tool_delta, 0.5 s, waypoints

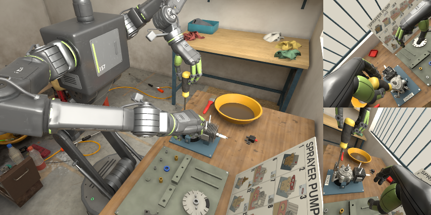R 73 458 477, 18 94 30, 85 -30 43, 45, tips 15 17 124, 24 77 125, 7 77 125, -10 40 66, -21 39 60. L 82 374 671, 0 100 2, -81 -1 59, 25, tips 16 -25 124, 21 -63 125, 4 -66 125, -12 -58 122, -28 -61 110. Base. Camera 1476, -1 60 80, 100 2 0

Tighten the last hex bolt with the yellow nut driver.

R500500500t500499500i500500500m500501500r500500500l500500500 L499501500502500599481t504459482i499525490m500515495r500500500l500501499 B500500500
